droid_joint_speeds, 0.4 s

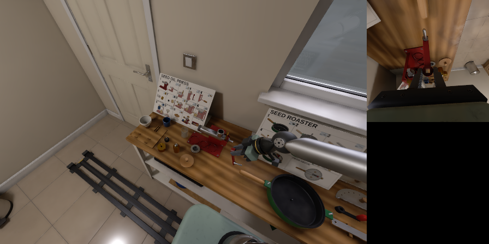R joints 62 53 81 134 -41 31 -41, 409 132 999, 5 56 -83, -99 10 1, 27. Torso joints 580. Base. Head 29 49. Camera 0 188 1588, 57 32 -75, 49 -87 0

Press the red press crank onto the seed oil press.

[0.09, 0.91, -0.10, -0.50, 0.32, 0.27, -1.04, 1.00, -0.002, 0.000, 0.000, 0.000, 0.00, 0.00]
